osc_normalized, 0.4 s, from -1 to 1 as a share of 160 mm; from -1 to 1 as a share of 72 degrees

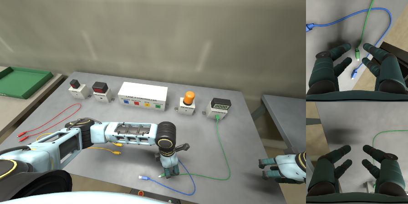R 285 -391 140, 0 0 -100, 0 100 0, 24, tips 19 -20 131, 19 20 131, -19 19 131, -19 -19 131. L 245 -32 55, -23 -16 -96, -85 -45 28, 24, tips 19 20 131, 19 -20 131, -19 -20 131, -19 20 131. Base. Head 12 50. Camera 127 13 636, 62 13 -77, 20 -98 0

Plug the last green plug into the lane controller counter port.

[-0.003, 0.003, 0.001, 0.000, 0.000, 0.000, 0.57, 0.000, 0.000, 0.000, 0.000, 0.000, 0.000, 0.000, 0.000, 0.000, 0.000, 0.000, 0.000, -0.001, 0.011, -0.007, 0.000, 0.000, 0.000, 0.58, 0.000, 0.000, 0.000, 0.000, 0.000, 0.000, 0.000, 0.000, 0.000, 0.000, 0.000, 0.000, 0.000, 0.000, 0.000, 0.000, 0.000]
